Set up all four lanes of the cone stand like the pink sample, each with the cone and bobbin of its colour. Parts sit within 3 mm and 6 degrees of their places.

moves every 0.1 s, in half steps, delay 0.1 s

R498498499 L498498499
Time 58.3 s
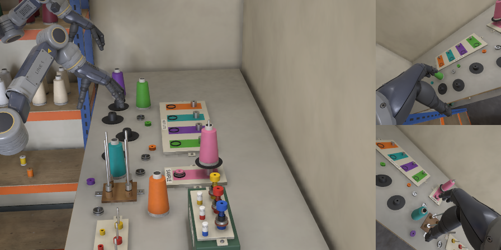C524 R434653625500600500597500523096t515488623i521606624m504606625r487607622l472604602e387642554 L406641728500600500403500477096t515512623i521394624m504394625r487393622l472396602e328632763

hold
Li501500500r500511501l500502501
Li502500500m501500500r500542494l502524507
Li502500500m502500500r502563467l506554496
Lr503549448l507560468
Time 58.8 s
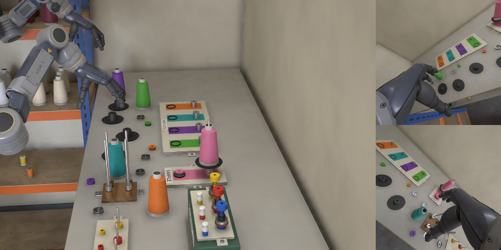C524 R434653625500600500597500523096t515488623i521606624m504606625r487607622l472604602e387642554 L406641728500600500403500477096t515512623i522395624m505394625r487425619l473412608e328632763

Ll505537455
Ll501510466
Ll500500486
Lt500499500m500501500r500500498l500498495
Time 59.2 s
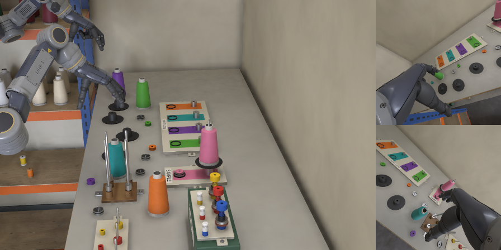C524 R434653625500600500597500523096t515488623i521606624m504606625r487607622l472604602e387642554 L406641728500600500403500477096t515512623i523394624m506394625r490460571l479462564e328632763

L500500487r500499496l500499497
L505500465
L512498440r500500498
L517498419r500500499
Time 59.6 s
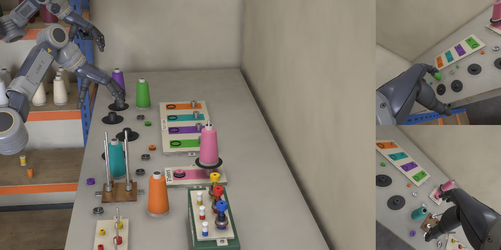C524 R434653625500600500597500523096t515488623i521606624m504606625r487607622l472604602e387642554 L407641723500600500403500476096t515511623i523394624m506395625r490459567l478461560e331631763

L518498414e564480472
L514498422e555478473
L508500445
L503498474
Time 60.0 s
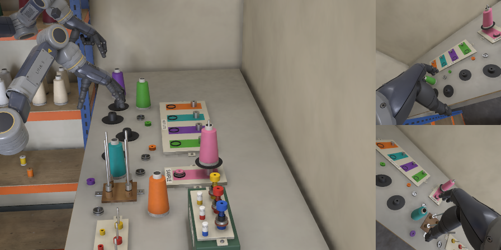C524 R434653624500600500597500523096t515488623i521606624m504606625r487607622l472604602e387642554 L411641705500600500403500477096t515511623i523394624m506395625r490460566l478461560e344627757

L499498492
hold
hold
hold
hold
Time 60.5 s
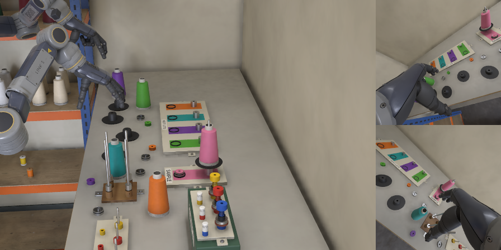C524 R434653625500600500597500523096t515488623i521606624m504606625r487607622l472604602e387642554 L412641703500600500403500477096t515511623i523394624m506395625r490460566l478461560e347626755

hold
hold
L496498499
R497500500
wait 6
B506496497
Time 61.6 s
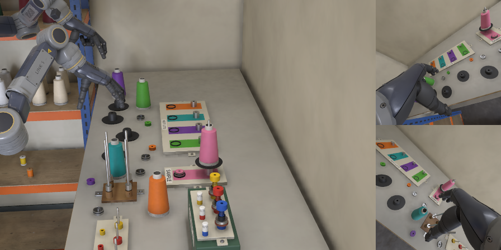C524 R434653625500600500597500523096t515488623i521606624m504606625r487607622l472604602e387642554 L411641703500600500403500477096t515511623i523394624m506395625r490460566l478461560e347626755

B516488491
B527480484
B536473478
B543467475
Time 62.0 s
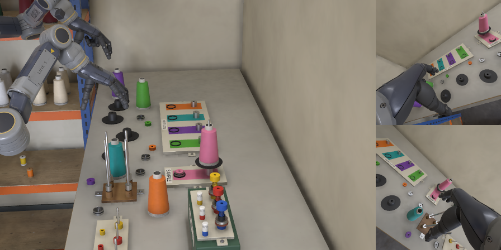C524 R439652619501600499598500521096t515488623i521606624m504606625r487607622l472604602e392642549 L419641698500600499402500479096t515511623i523394624m506395625r490460566l478461560e357626750

B545465473
B544466474
B540469476
B533474480
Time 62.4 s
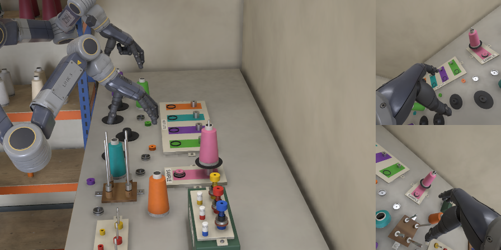C524 R462654595499600500599501512096t515488623i521606624m504606625r487607622l472604602e407642531 L448642676499600500401499487096t515511623i523394624m506395625r490460566l478461560e388626735

B524482485
B513491492
hold
hold
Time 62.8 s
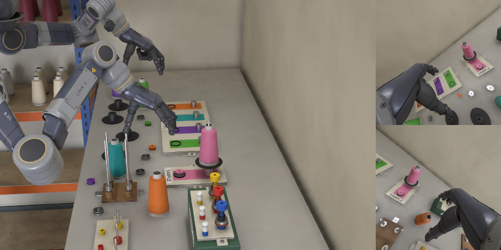C524 R472653581499600500600501508096t515488623i521606624m504606625r487607622l472604602e414642520 L462641662499600500400499492096t515511623i523394624m506395625r490460566l478461560e406626725

hold
hold
hold
hold
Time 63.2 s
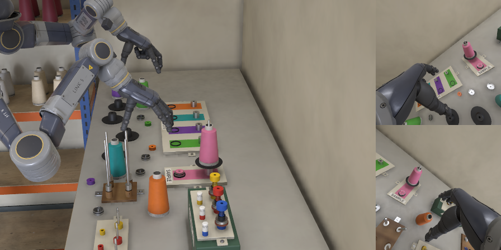C524 R470652583500600500600500508096t515488623i521606624m504606625r487607622l472604602e414642520 L460641664500600500400500492096t515511623i523394624m506395625r490460566l478461560e405626725

hold
hold
hold
hold
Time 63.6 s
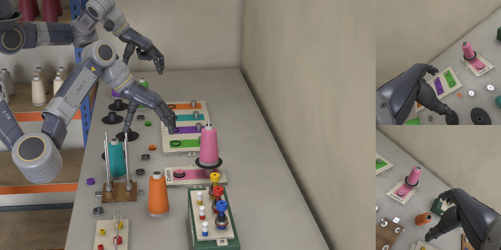C524 R471653583500600500600500508096t515488623i521606624m504606625r487607622l472604602e414642520 L461641664500600500400500492096t515511623i523394624m506395625r490460566l478461560e405626725

hold
hold
hold
hold
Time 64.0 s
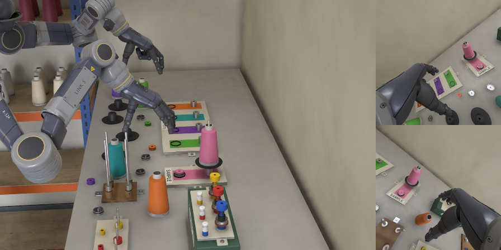C524 R471653583500600500600500508096t515488623i521606624m504606625r487607622l472604602e414642520 L461641664500600500400500492096t515511623i523394624m506395625r490460566l478461560e405626725

hold
hold
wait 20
R496496479 L492496478500502500500t500491501i500507501m500504500
R492494455 L484494453500504500500t500483501i500515501m500512500e524486480
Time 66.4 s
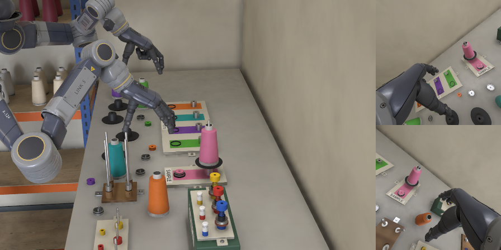C524 R471653582500600500600500508096t515488623i521606624m504606625r487607622l472604602e414642520 L461641663500600500400500492096t515511623i523395624m506395625r490460566l478461560e405626725

R490490430 L475490429501508498500t500485501i501514501m500512500e531460474
R489488412 L472490411501510498500t500487500i501511500m500512500e541456459
R487490405 L468488402498510499500t500486500i500511500m500512500e543450450
R488492403 L468490402498510499500t500487500i500511500m500512500e541450443
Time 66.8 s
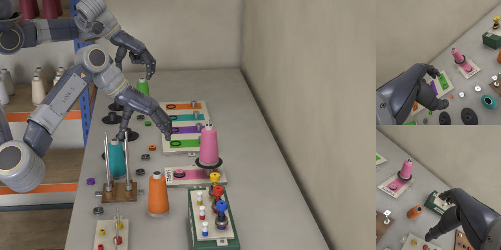C524 R470651566500600500600500508096t515488623i521606624m504606625r487607622l472604602e406644513 L456639646500600500400500498066t515492624i524413626m506410625r490460566l478461560e412620718

R488496403 L470494404500510500500t500495500i500511500m500512500e543462432
R489500406 L470496404500510500500t500498500i500505500m500507500e542476423
R489504406 L468498402498510499500t500498500i500504500m500505500e537486419
R489506406 L468498402498510499500m501504500e532488413
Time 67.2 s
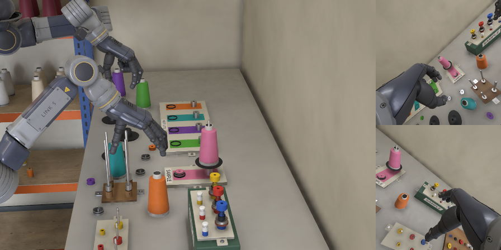C524 R467651544500600500600500508096t515488623i521606624m504606625r487607622l472604602e392646506 L450638624501600500400501506045t515483624i524424626m506423625r490460566l478461560e422611703

R489508419500502500500 L469498405498510499500t500497499i500504499l501500499e525488415
R490506436 L469498405498510499500t501485497i499509498m500508498r500500497l501500498e519490413
R493502461 L469500405498512499500t500499500i499500500m499500500r500501500l501500500e512488409
R495500483 L469498405498512499500i500497501r500500501l500500501
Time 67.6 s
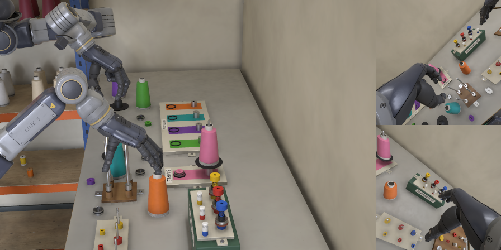C524 R466652527500600501600500507096t515488623i521606624m504606625r487607622l472604602e383649503 L443638602502600500401502514029t516474623i523431624m506430624r490460565l479461559e428608684

R498498496 L470500406498510499500m500496501l500500501
L470504409498510499500
L473518422500510500500e494502434
L478536441498510499500t500501500
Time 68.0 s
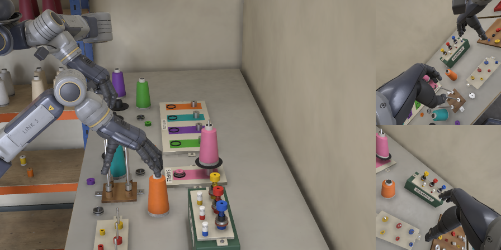C524 R466653525500600500600500507096t515488623i521606624m504606625r487607622l472604602e382649503 L437639581502600499402502522039t515479624i523426626m506426625r490460566l479461560e428606664

L485564467498510499500
L493586489498510499500
L498596499498510499500
L499600502498510499500
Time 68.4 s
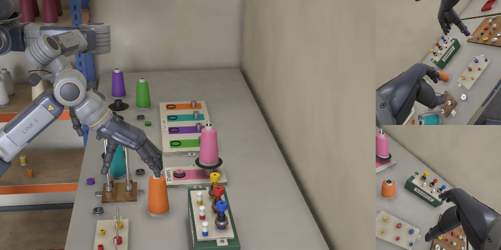C524 R466653525500600500600500507096t515488623i521606624m504606625r487607622l472604602e382648503 L435655574502600499404503529039t515480624i523426626m506426625r490460566l479461560e428613658

L497600503498512499500
L496600502498512499500
L497600503500510497500e494548513
L497598503500508497500e492542509
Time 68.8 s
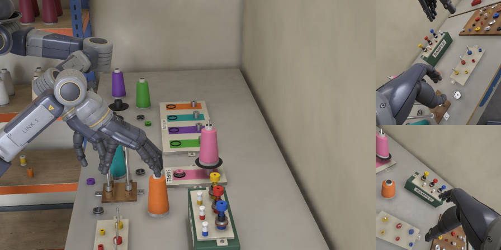C524 R466653525500600500600500507096t515488623i521606624m504606625r487607622l472604602e382648503 L435678574503600499407503537039t515480624i523426626m506426625r490460566l479461560e427627661

L497588503500508500500e491540508
L497574503500508500500e492532507
L499546502e495522506
L499520502498502499500
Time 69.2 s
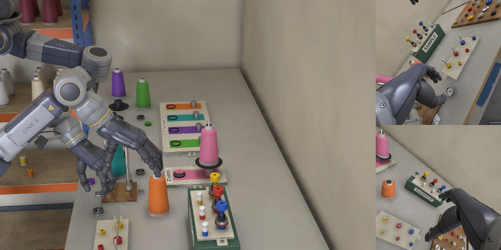C524 R466653526500600500600500507096t515488623i521606624m504606625r487607622l472604602e382648503 L435697574504600499410504543039t515480624i523426626m506426625r490460566l479461560e426635663

hold
hold
hold
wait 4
R495498503 L497498503
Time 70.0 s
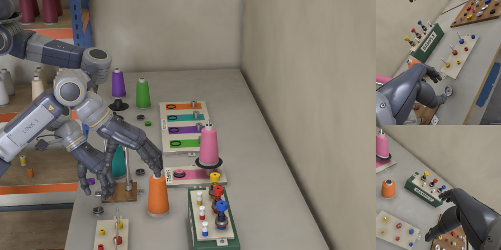C524 R466653526500600500600500507096t515488623i521606624m504606625r487607622l472604602e382649503 L435698574504600498410504543039t515480624i523426626m506426625r490460566l479461560e425637663

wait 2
R497498503
hold
L499500502
L497510503
L497522503
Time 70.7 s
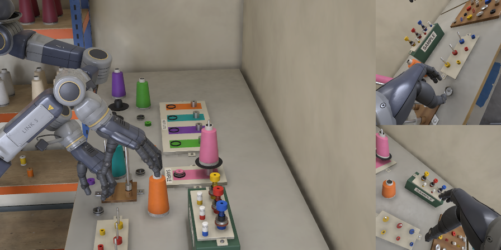C524 R465653526500600500600500507096t515488623i521606624m504606625r487607622l472604602e382649503 L435698574504600498410504543039t515480624i523426626m506426625r490460566l479461560e425637664

L497532503
L497538503
L499536502e496512499
L499528502
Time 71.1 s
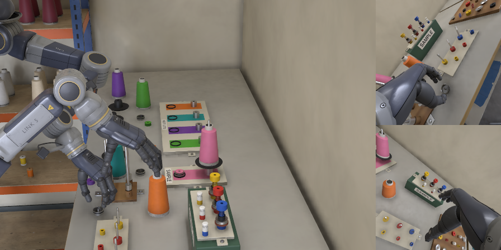C524 R465653526500600500600500507096t515488623i521606624m504606625r487607622l472604602e382649503 L435705574504600498410504543039t515480624i523426626m506426625r490460566l479461560e424641664

L496520502
L497512500t500496500i500505500m500504500
L499506502t500489500i500511500m500511500
L497504503t500496499i500503499m500502499r500500499l500500499
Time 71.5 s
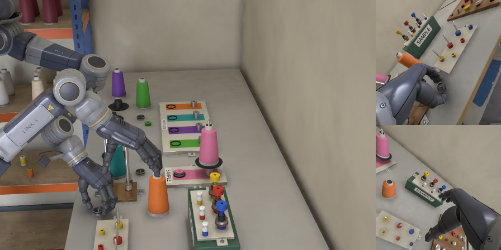C524 R465653526500600500600500507096t515488623i521606624m504606625r487607622l472604602e382649503 L435710574504600498410504543038t515479624i524427626m506427625r490460566l479461560e423642663

Lt500499500i500503500m500502500l500500499
Li500502500m500501500
Lt500495499i500506499m500505499
Lt501490498i499507498m500506498r500500497l500500498
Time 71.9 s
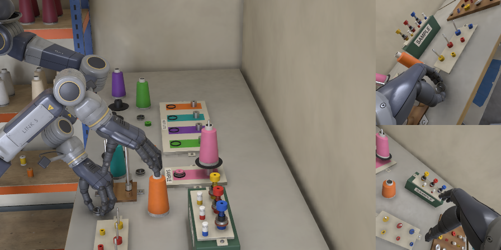C524 R465652526500600500600500507096t515488623i521606624m504606625r487607622l472604602e382649503 L435710574504600498410504543027t515474624i524433626m506432625r490460565l479461559e423643663

Lt501488497i499507498m500506498l501500497
Lm500504499r500500497
L499498502m500504499r500500497l501499498
L499486502l500500498
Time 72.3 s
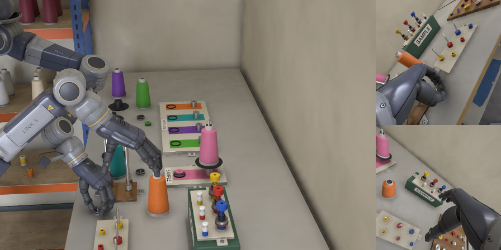C524 R465652526500600500600500507096t515488623i521606624m504606625r487607622l472604602e382649503 L435710574504600498410504543023t515473624i524435625m506435625r490460563l479461556e423643663

L499472502r500500497l500500498
L499450502e510474503
L499430502r500499497l500499498e513464503
L499412502e513460503
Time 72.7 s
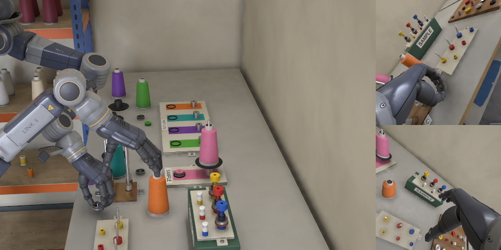C524 R465653526500600500600500507096t515488623i521606624m504606625r487607622l472604602e382649503 L435704574504600498410505543023t515473624i524435625m506435625r491460559l479461554e424640664

L499400502e514450501
L497394500r499499499l500499499e513450500
L497394500e510452498
L497394503e508446496
